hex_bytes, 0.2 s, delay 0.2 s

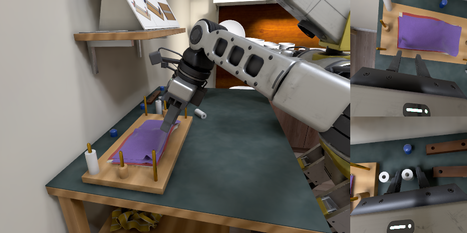R -72 305 887, -64 76 4, 6 0 100, 38. L -21 216 469, -41 90 13, 31 0 95, 36. Base. Camera 342, -1 39 92, 100 3 0

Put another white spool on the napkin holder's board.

800800800800800800FFF800800800800800800AB6800800800
